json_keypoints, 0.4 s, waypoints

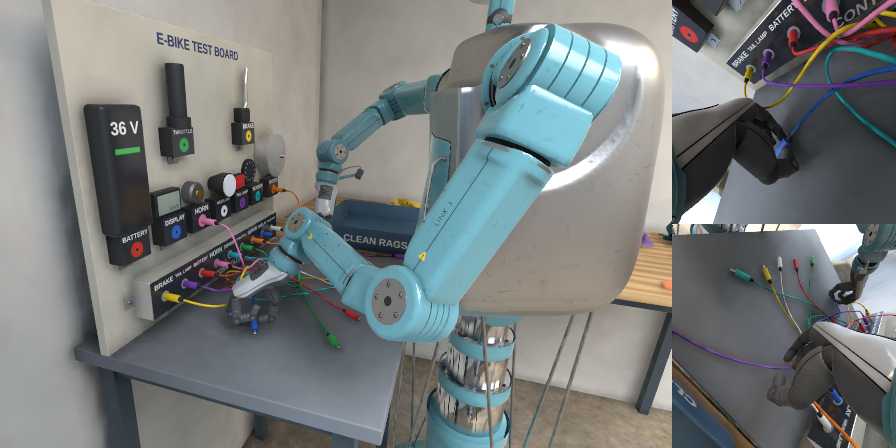R 364 -316 80, 12 -31 -94, 7 95 -31, 12, tips 17 28 106, 17 66 108, 6 43 74. L 453 63 4, -1 3 -100, -93 -37 0, 3, tips 18 -33 107, 18 -59 108, 6 -43 74. Base. Camera 254 706 429, 7 -95 -30, -100 -8 4
{"right": {"points": [349.6, -278.7, 193.1, 362.4, -331.7, 85.0, 364.6, -301.3, 75.1], "thumb": [17.4, 27.7, 106.5], "index": [17.4, 66.1, 107.5], "middle": [6.3, 43.5, 73.7]}, "left": {"points": [454.6, 59.2, 124.2, 442.5, 58.8, 4.3, 463.9, 67.4, 4.3], "thumb": [17.6, -33.0, 106.9], "index": [18.3, -58.9, 108.1], "middle": [6.1, -43.3, 74.0]}, "base": [0.0, 0.0, 0.000]}

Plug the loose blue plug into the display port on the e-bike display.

{"right": {"points": [349.6, -278.7, 193.1, 362.4, -331.9, 85.1, 364.6, -301.0, 75.0], "thumb": [18.0, 27.8, 106.7], "index": [17.4, 66.6, 107.5], "middle": [6.3, 44.3, 73.2]}, "left": {"points": [454.7, 59.2, 124.3, 444.0, 59.3, 4.3, 462.5, 66.8, 4.4], "thumb": [20.1, -52.7, 94.3], "index": [22.4, -38.6, 94.7], "middle": [6.1, -43.2, 71.0]}, "base": [0.1, -0.1, 0.000]}
